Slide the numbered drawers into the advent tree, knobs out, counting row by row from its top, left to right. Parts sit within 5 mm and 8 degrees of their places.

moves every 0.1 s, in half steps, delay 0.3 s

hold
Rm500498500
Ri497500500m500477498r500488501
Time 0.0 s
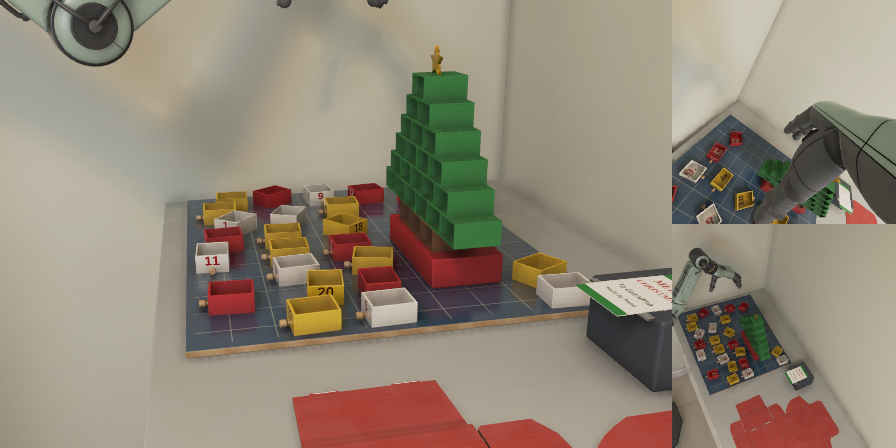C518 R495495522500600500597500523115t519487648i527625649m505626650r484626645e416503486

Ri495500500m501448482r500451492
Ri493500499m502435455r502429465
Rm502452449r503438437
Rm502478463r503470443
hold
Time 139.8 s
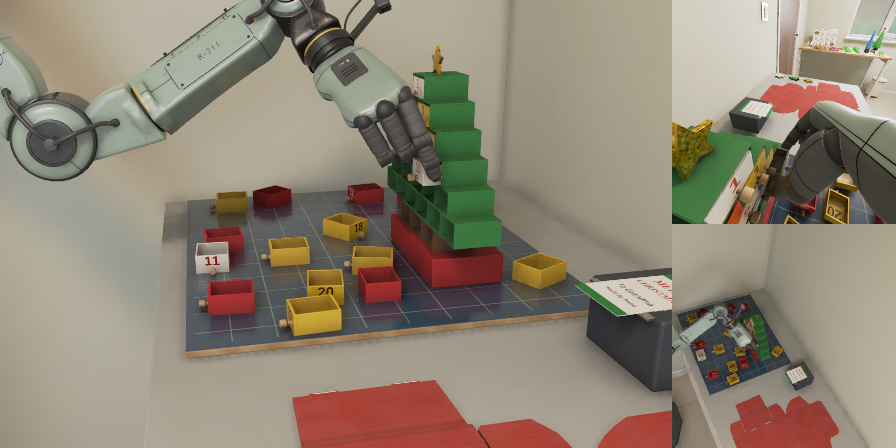C518 R523544458551586510519500402030t520522648i519589650m508553580r487550571e409536467

R491512461499500503500r500500502
R507510463
R520504479
R526500496
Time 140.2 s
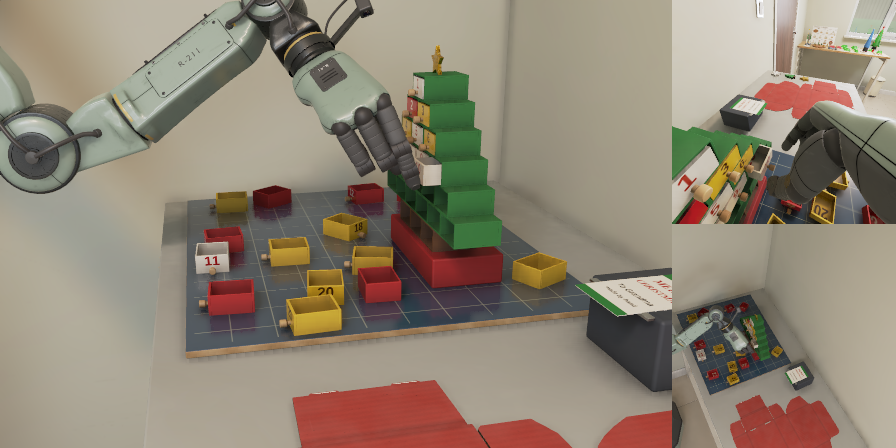C518 R516545453550586510519500402029t519523648i520589650m508552589r487548579e404540465

R523498504
R515498505
R510498503
R507500502m500500501
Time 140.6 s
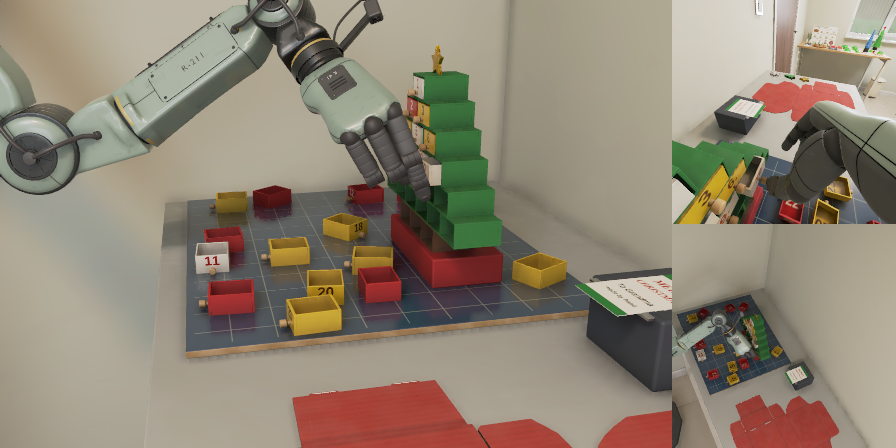C518 R519547448549587510519500402029t519523648i520589650m508552589r487549580e406539463

hold
hold
hold
R480500497500498500500
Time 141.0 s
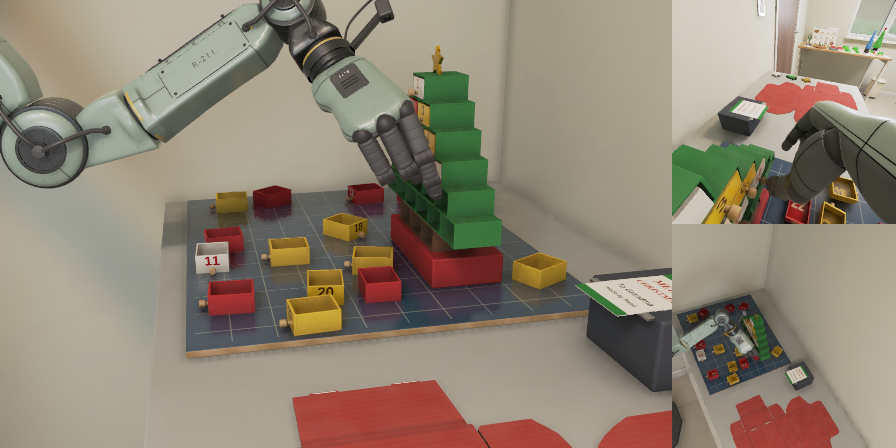C518 R522547449549587510519500402029t519523648i520589650m508552589r487549580e408537463

R455502494502492499500
R434510502501476497500
R422518514500462496500
R416524521502450495500
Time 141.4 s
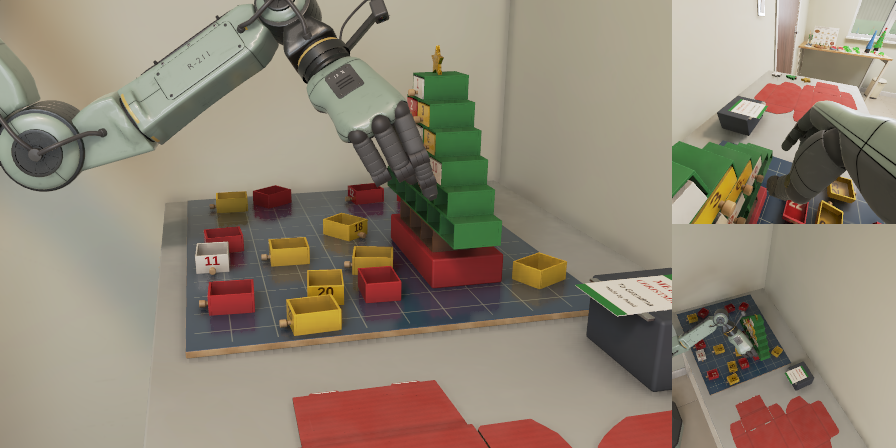C518 R519547449549587510520500402029t519523648i520589650m508552590r487549580e407538463

R413526524504442494500
R415526523506436493500
R423524522506438493500
R429522522507440495500
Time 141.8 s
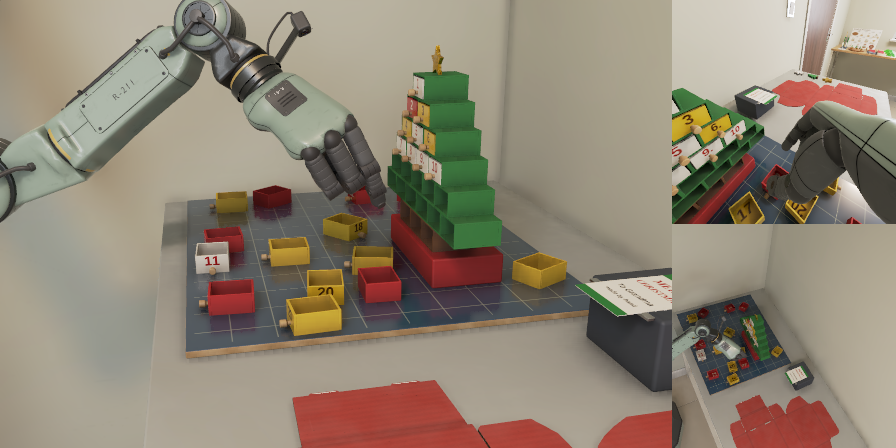C518 R502551453546585526550500413029t519523648i520589650m508552590r487549580e387549458

R433522522507440497500
R434522524507442497500
R430526525507440497500
R423530528508436499500
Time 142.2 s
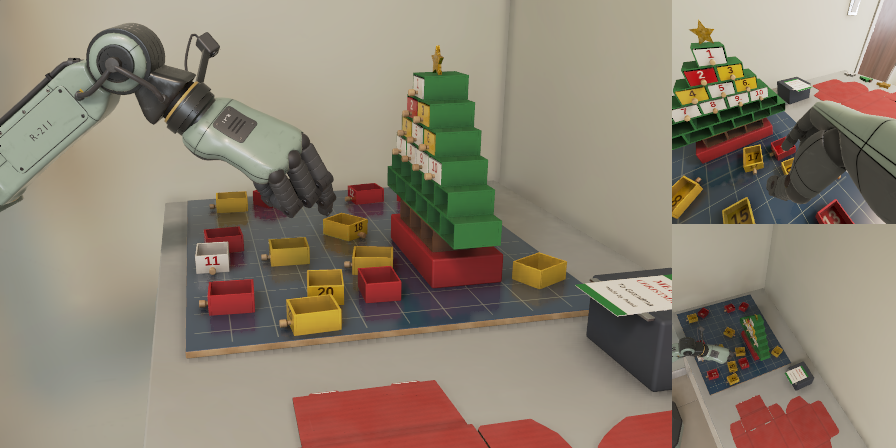C518 R484556459531582548584500445029t519523648i520589650m508552590r487549580e366554454

R417534531509436501500
R419538530509442501500
R436536523506458500500
R467528513503478501500
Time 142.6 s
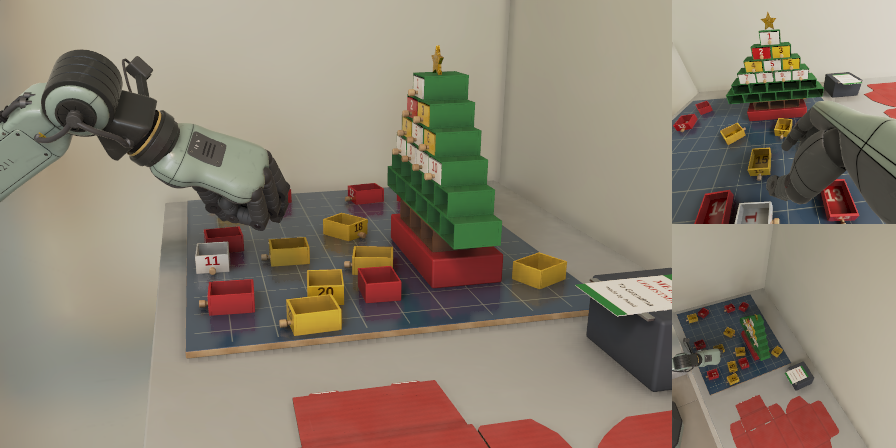C518 R466562465507579561599500489029t519523648i520589650m508552590r487549580e357555454

R491520504
R500510500501498502500
hold
hold
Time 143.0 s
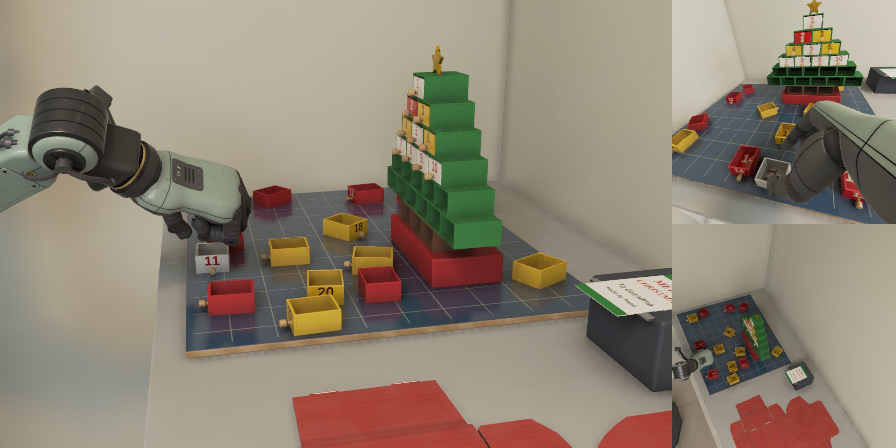C518 R454568470492577563599499514029t519523648i520589650m508552590r487549580e354555454

R502516499501500502500
R503530501
R501534502
R500530500
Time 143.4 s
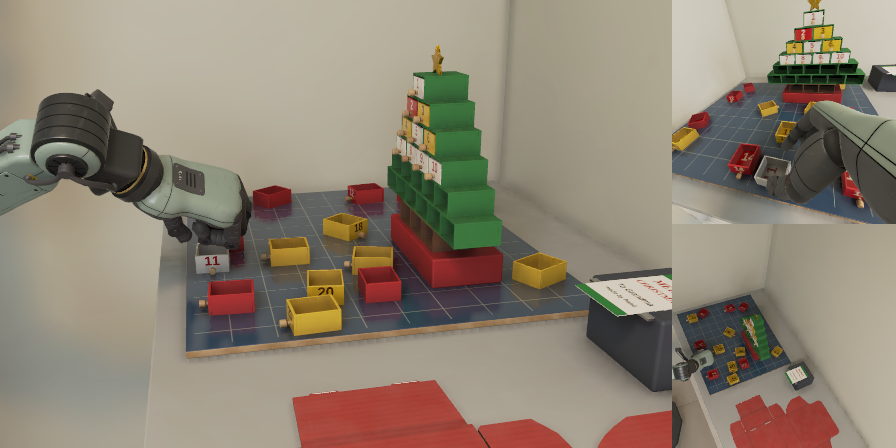C518 R454569470491577564599499515029t519523648i520589650m508552590r487549580e354555454

R500520500
R500512500
R500506500
hold
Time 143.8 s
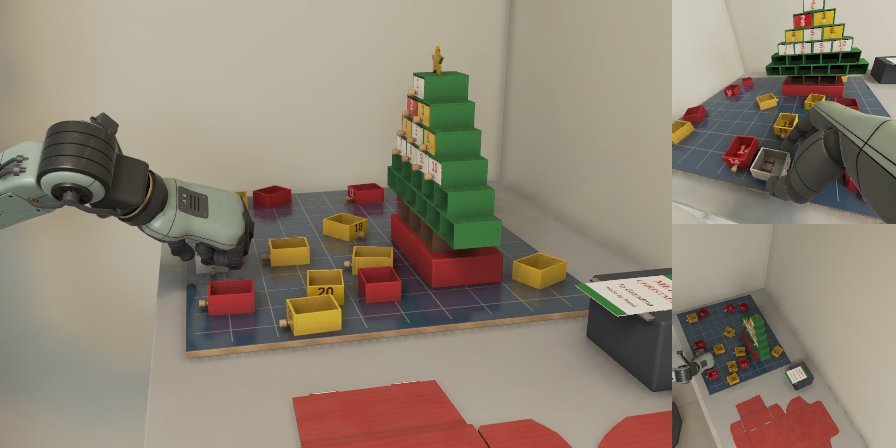C518 R455576470490576564599500515029t519523648i520589650m508552590r487549580e353556455

hold
R500502500t500501500i500498500
Rt500505500i500495500
Ri500495500
R500500500i500495500
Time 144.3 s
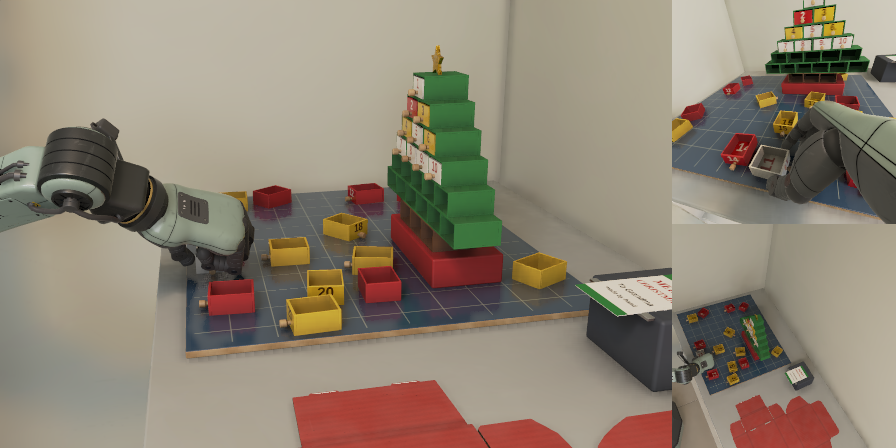C518 R455578470490576564599500515029t519523648i520589650m508552590r487549580e352556455

Rt500501500i500497500
Rt500504499i501494499m500500498r500500498
Rt500509499i501490498m500499496r500500496
R500494500
R500474500t501511498i501489498m500500496r500500496
R503452503500506500500t501511498m500500496r500500497
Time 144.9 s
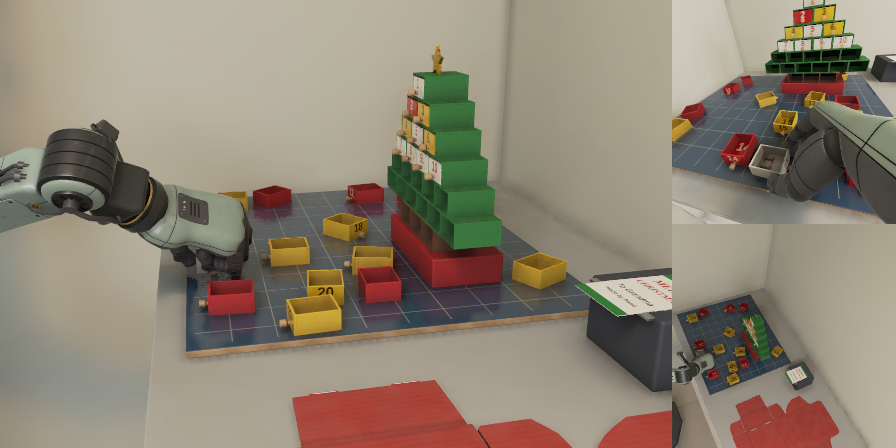C518 R455578470490576564599500515024t520526649i520586650m508552589r487549579e352556455

R523448515503522501500m500500496r500500497
R543454528507538502500m500500496r500501497
R550466534508548499500
R550476534507552497500m500500496r500501497
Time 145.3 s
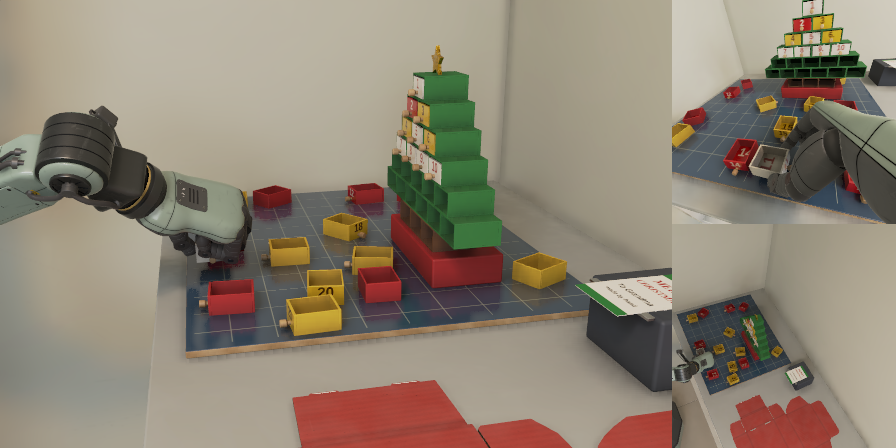C518 R455572470492576564599500513022t519527649i520585650m508552584r487549574e353556455

R547480533507550497500
R541484529507546497500m500501497r500501497
R536488526507544495500
R534490527505544496500
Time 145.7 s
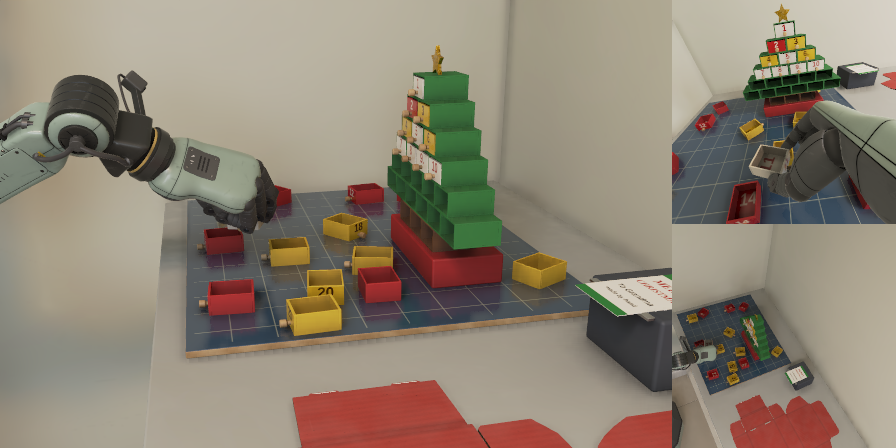C518 R466564477514573567598501479022t519527649i520585650m508552580r487550571e349556456

R535490529505542496500m500502498r500501499
R537488528504540494500
R539488528504540494500
R540488529504542494500
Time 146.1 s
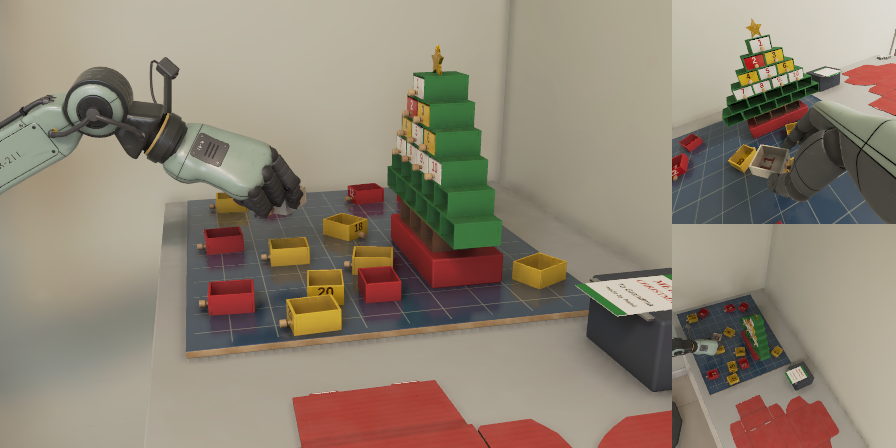C518 R475561482535570563587501451023t519527649i520585650m508553577r487551568e347555455

R541490529504542494500
R550488534504544494500
R560486538504548494500
R562484538504544494500
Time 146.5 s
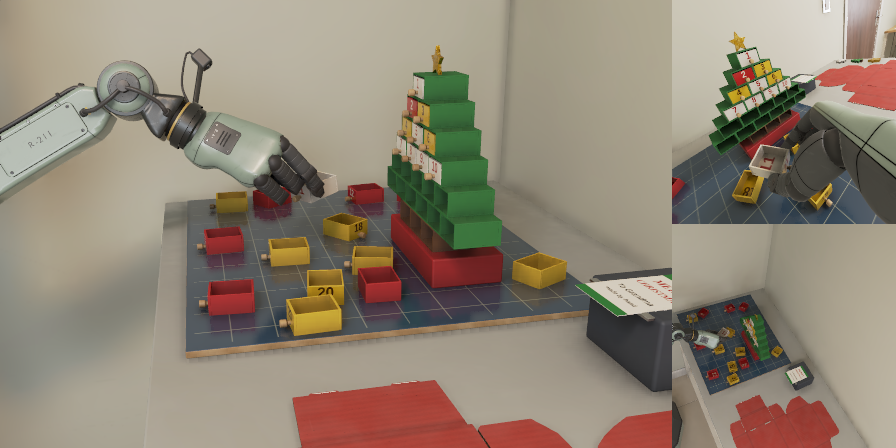C518 R485558489558566549565500424023t519527649i520585650m508555575r487552568e355555457

R549490526502528495500
R530496512499512498500
hold
R502498499
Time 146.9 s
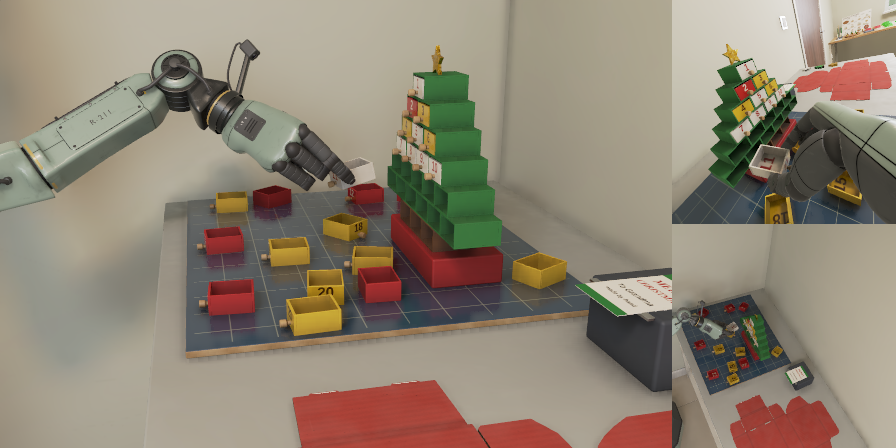C518 R498555496574561528535500406023t519527649i520585650m508555575r487552568e372552468

hold
hold
R512498502502500499500
R519494503503502501500
